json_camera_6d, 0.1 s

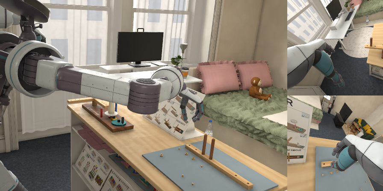R 244 115 1607, -7 95 29, 100 7 2, 24, tips 21 36 153, 34 80 155, 9 80 155. L -710 -302 2098, -6 95 29, -19 28 -94, 119, tips 21 14 152, 30 -130 154, 6 -130 154. Base. Camera 755, 7 -95 -29
{"right": {"position": [0.244, 0.115, 1.607], "rotation": [0.000, -0.293, 0.956, 0.997, 0.071, 0.022], "gripper": 0.024, "thumb": [0.021, 0.036, 0.153], "index": [0.034, 0.080, 0.155], "middle": [0.009, 0.080, 0.155]}, "left": {"position": [-0.710, -0.302, 2.098], "rotation": [0.980, 0.113, -0.162, -0.187, 0.275, -0.943], "gripper": 0.119, "thumb": [0.021, 0.014, 0.152], "index": [0.030, -0.130, 0.154], "middle": [0.006, -0.130, 0.154]}, "base": [0.000, 0.000, 0.000]}

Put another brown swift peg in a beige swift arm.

{"right": {"position": [0.277, 0.133, 1.564], "rotation": [0.035, -0.292, 0.956, 0.997, 0.073, -0.014], "gripper": 0.024, "thumb": [0.021, 0.036, 0.153], "index": [0.034, 0.080, 0.155], "middle": [0.009, 0.080, 0.155]}, "left": {"position": [-0.710, -0.301, 2.098], "rotation": [0.980, 0.115, -0.161, -0.187, 0.275, -0.943], "gripper": 0.119, "thumb": [0.021, 0.014, 0.152], "index": [0.030, -0.130, 0.154], "middle": [0.006, -0.130, 0.154]}, "base": [0.000, 0.000, 0.000]}
